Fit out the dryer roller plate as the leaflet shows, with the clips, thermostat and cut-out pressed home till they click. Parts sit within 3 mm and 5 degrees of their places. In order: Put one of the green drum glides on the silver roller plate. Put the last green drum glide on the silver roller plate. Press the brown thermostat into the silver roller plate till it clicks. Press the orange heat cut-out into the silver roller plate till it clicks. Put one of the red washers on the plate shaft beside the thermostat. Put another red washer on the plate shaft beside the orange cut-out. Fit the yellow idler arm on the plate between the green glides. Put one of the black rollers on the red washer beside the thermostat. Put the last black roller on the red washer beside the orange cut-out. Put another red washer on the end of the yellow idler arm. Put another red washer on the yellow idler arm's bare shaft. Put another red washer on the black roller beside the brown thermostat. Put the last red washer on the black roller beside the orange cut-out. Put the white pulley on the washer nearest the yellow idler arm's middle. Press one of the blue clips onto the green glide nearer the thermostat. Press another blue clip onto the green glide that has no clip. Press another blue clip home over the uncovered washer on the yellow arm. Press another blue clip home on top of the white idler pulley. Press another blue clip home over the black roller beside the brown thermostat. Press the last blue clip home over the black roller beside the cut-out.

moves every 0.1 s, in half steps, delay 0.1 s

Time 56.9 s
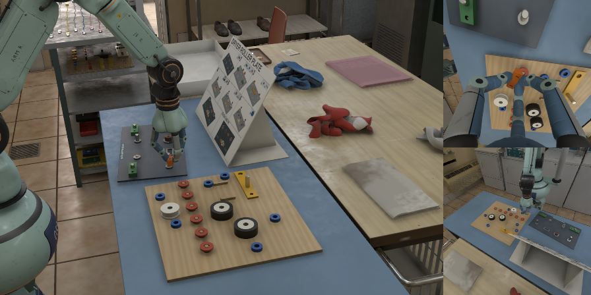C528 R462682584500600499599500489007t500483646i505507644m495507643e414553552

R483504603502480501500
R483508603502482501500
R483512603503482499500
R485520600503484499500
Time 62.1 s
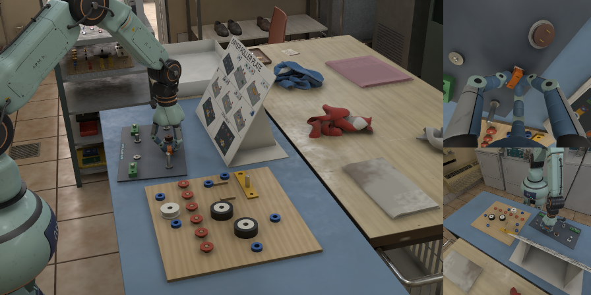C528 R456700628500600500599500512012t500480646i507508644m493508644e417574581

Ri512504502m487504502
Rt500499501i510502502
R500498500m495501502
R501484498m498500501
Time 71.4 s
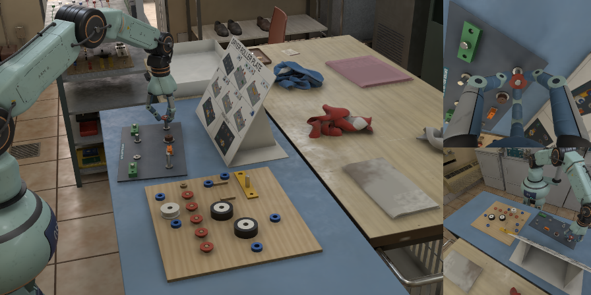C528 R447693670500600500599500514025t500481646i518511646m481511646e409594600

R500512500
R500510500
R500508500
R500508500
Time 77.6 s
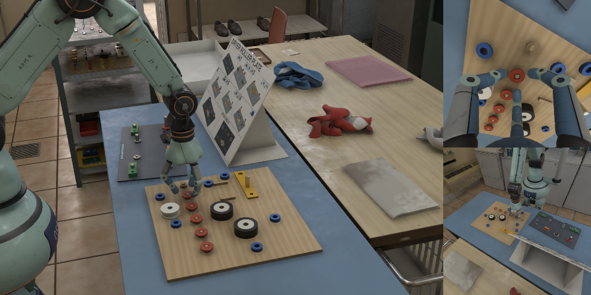C528 R472696563500600500599500517042t500471646i525515647m475514647e426561546

R500508500
R500510500
R500508500
R500508500
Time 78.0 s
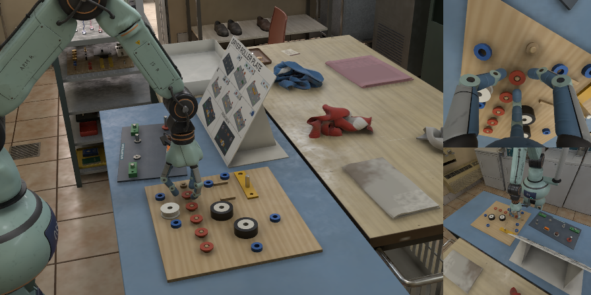C528 R472698563500600500599500517042t500471646i525515647m475514647e427562547

R500508500
R500508500
R500508500
R500506500
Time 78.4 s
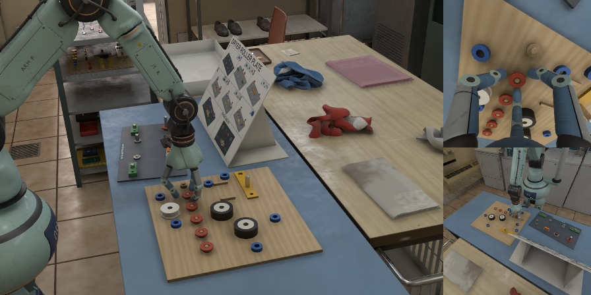C528 R472700563500600500599500517042t500471646i525515647m475514647e428563547

hold
hold
Rt500504500i495497500m504498500
hold
Rt500504500i495497500m504498500
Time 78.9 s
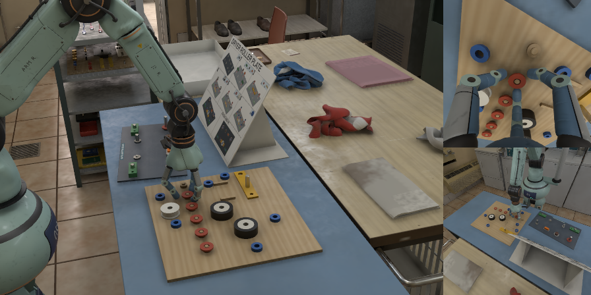C528 R472700563500600500599500517038t500473646i523513647m476513647e428563547

Rt500504500i495497500m504498500
Rt500504500i495497500m504498500
Rt500504500i495497500m504498500
Rt500501500i498499499m501499499
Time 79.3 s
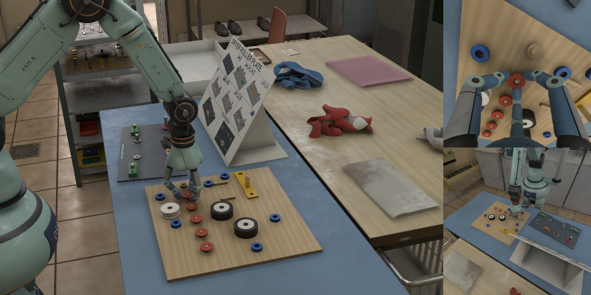C528 R472700563500600500599500517028t500477647i518511647m480511647e428563547

Rt500503498i494497497m505497497
Rt500506497i490494495m510495495
Rt500508497i489494495m512494495
R500498500t500508497i489494495
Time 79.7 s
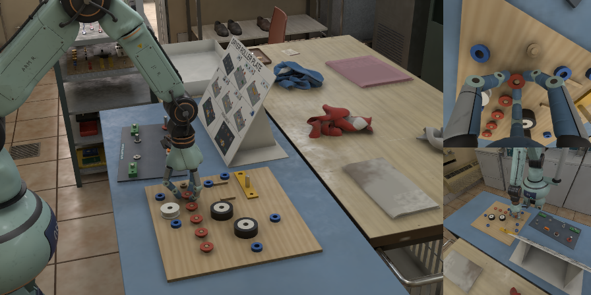C528 R472700563500600500599500517026t500478646i517509646m481511646e428563547

R500482500
R498464503i489495495
R491442520
R483430541
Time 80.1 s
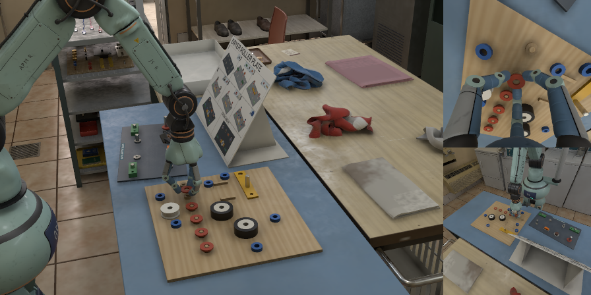C528 R471693565500600500599500517025t500478646i517509646m481511646e423559546

R474438566
R468460585500502500500
R463480597
R462494598502504501500
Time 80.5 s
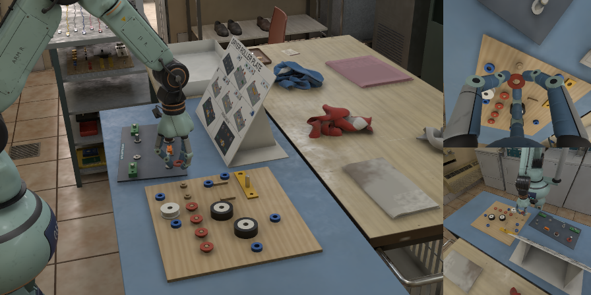C528 R466683580501600499599499516025t500478646i517509646m481511646e416554550

R463504597
R465510590
R473516572
R483520550502502501500
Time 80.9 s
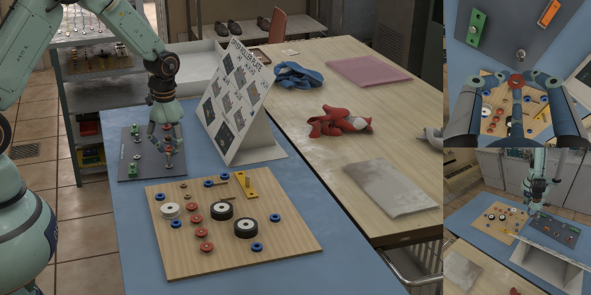C528 R458684600500600500599500515025t500478646i517509646m481511646e413556560

R490522526i489496495m510493495
R497518510
R499512502
R500506500
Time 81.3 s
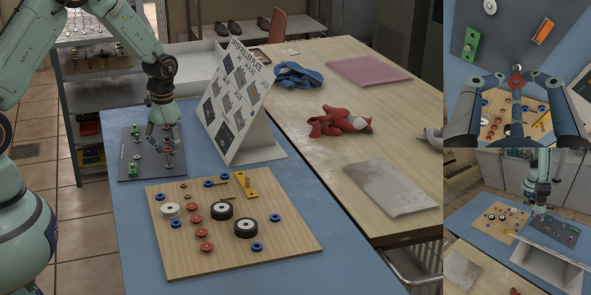C528 R456689606500600500599500514025t500478646i516510646m481510646e414560565

hold
R501502498
hold
hold
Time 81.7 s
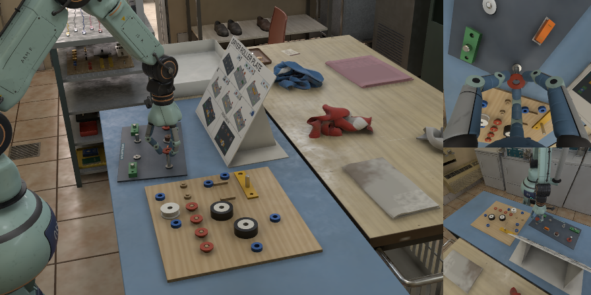C528 R456689605500600500599500514025t500478646i516510646m481510646e414560566

hold
R499502502
R498504503
R498506503
R499508502
R500510500
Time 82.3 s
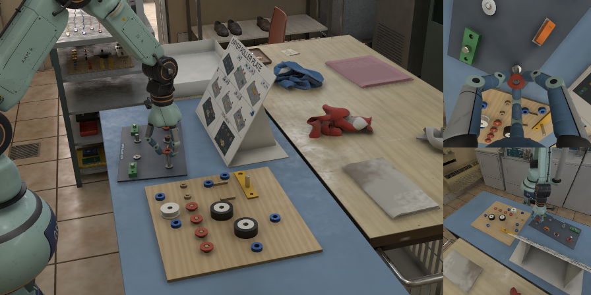C528 R456690606500600500599500514025t500478646i516510646m481510646e414561566

R500510500
R500510500m511495495
R500510500
R500510500
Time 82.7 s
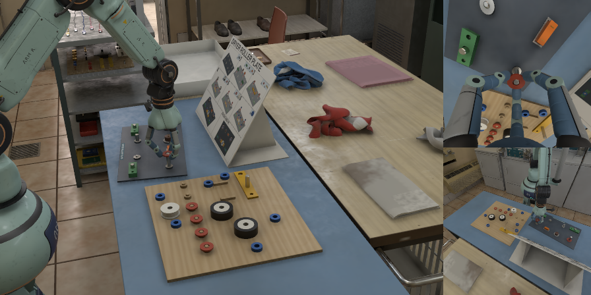C528 R456692606500600500599500514025t500478646i516510646m481510646e415562567

R501510498
R500510500
R500510500
R500510500
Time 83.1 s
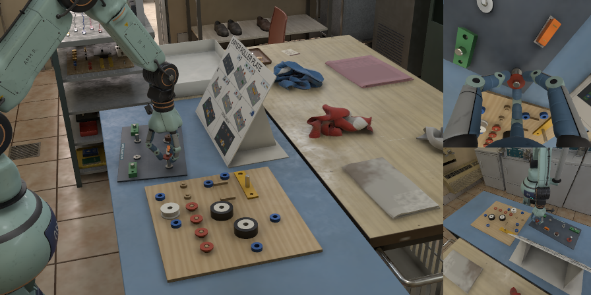C528 R456694606500600500599500514025t500479646i516510646m481510646e416563568

R500510500
R500510500
R500510500
R500510500
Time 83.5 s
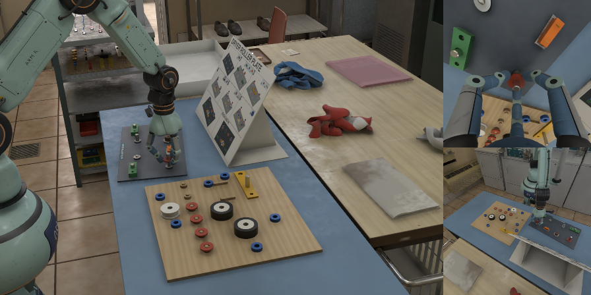C528 R456697606500600500599500514025t500479646i516510646m481510646e417565569

R500510500
R500512500
R500510500
R502510501
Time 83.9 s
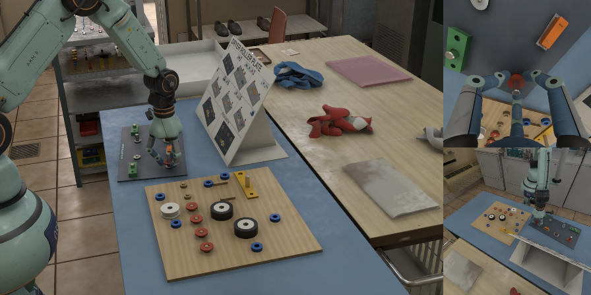C528 R456699606500600500599500514025t500479646i516510646m481510646e418566569

R500510500
R500508500
hold
hold
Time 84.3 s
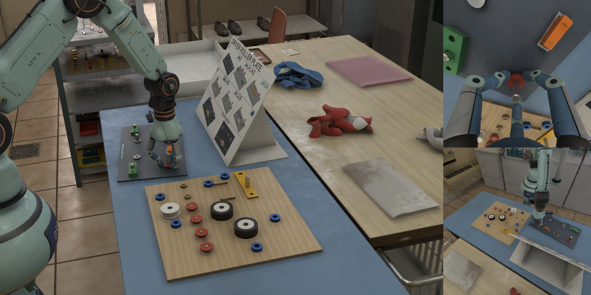C528 R456701606500600500599500514025t500478646i516510646m481510646e419567570

Rt500506498i492497497m508496497
Rt500502499i497499499m503499499
Rt500499500i501501500m499501500
Rt500497500i503502500m497502500
Rt500496500i504502500m496502500
hold
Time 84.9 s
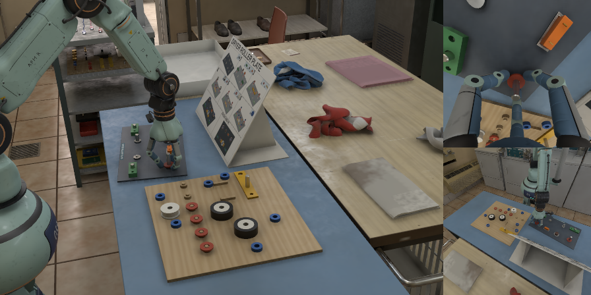C528 R456701606500600500599500514031t500475646i518511646m479512646e419567570

Rt500499500
Ri502501500
R500498500
R500484500m498501501
R501466498i503502500m499501500
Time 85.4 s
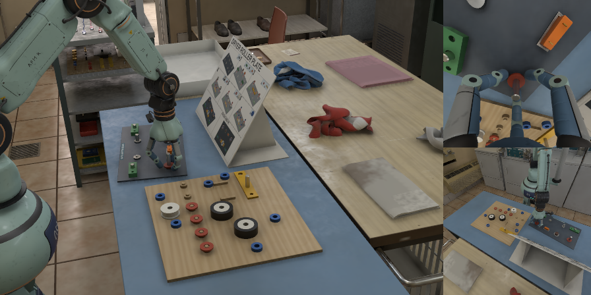C528 R456701606500600500599500514035t500474646i521512646m477513646e419567570

R507444495t500499500
R518428489t500504500i497498500m504498500
R542434478500498500500i497498501m504499501
R564452468i497498500m504498500
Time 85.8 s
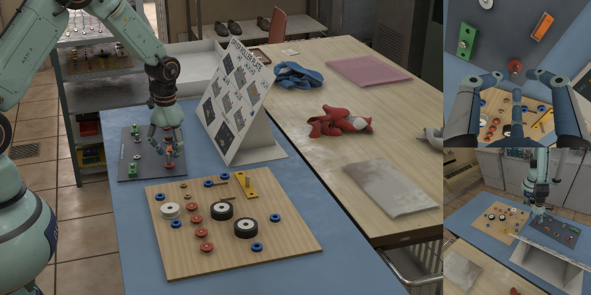C528 R461686603500600501599500514032t500477646i521512646m478512647e415560563

R582474461499496502500t500501500i499500500m502499500
R589490456498494499500t500503499i495497498m505497498
R591498453498494499500t500502500i498499500m502499500
R588500454500494500500t500502500i497498499m503498499
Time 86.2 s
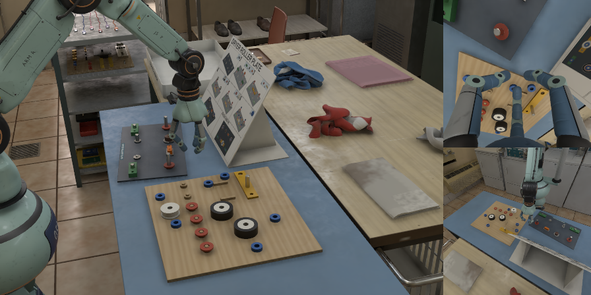C528 R477683595500600500598500517025t500479646i518510646m482510646e420562559

R590500455501494498500t500498501i501501501m499501501
R590500455499496497500t500502500i497498499m503498499
R590502455498496499500t500499500i501500500m499500500
R589504456500494500500t500500501i501500501m499500501
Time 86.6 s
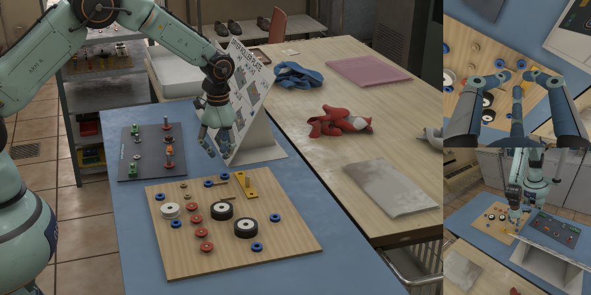C528 R497683585500600500598500521023t500480646i516510646m483510646e430569555

R586506459501494498500t500499501
R577510461
R562512468499498497500
R543514476
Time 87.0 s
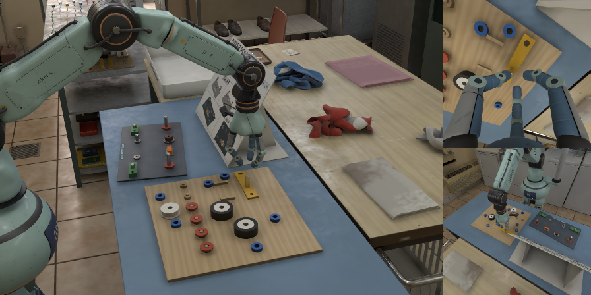C528 R515684575499600500597501524026t500479647i518510647m482510647e440580551

R523514488
R509514496
R503510499
R500506500
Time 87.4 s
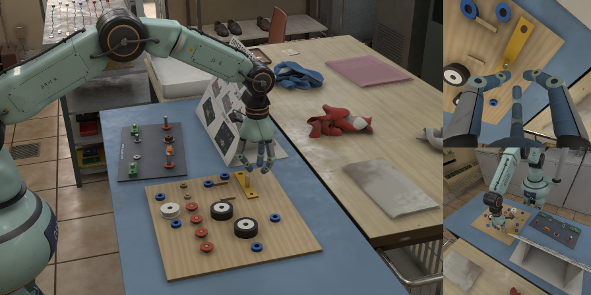C528 R520688573500600500597500525026t500479647i518510647m482510647e444587549

hold
hold
hold
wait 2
R489496499
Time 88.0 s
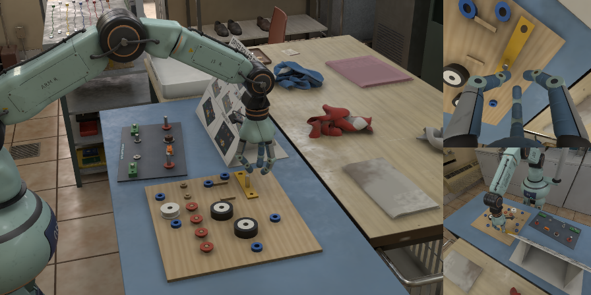C528 R520688573500600500597500525026t500479647i518510647m482510647e444586549

R477492496500498500500
R468494496
R468500496
R479504497
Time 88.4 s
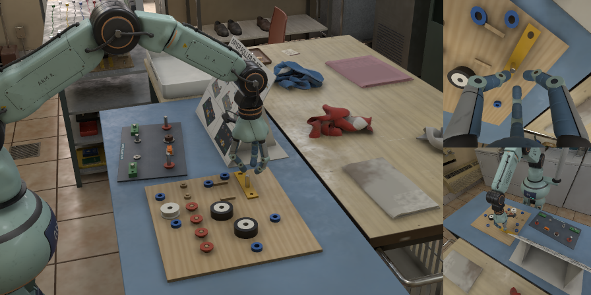C528 R514687572501600500597500526026t500479647i518510647m482510647e442582549

R491506500
R498506499
R500504500
hold
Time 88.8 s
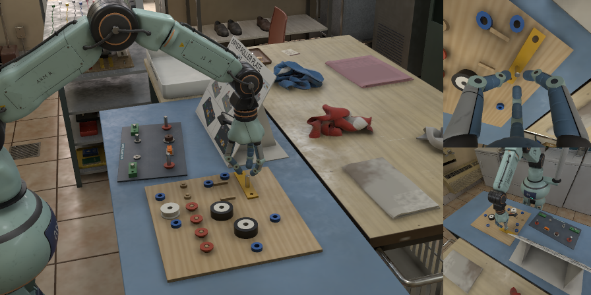C528 R512688572500600500597500526026t500479647i518510647m482510647e441580549

R500502500500498500500
hold
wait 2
R500502500
R500504500
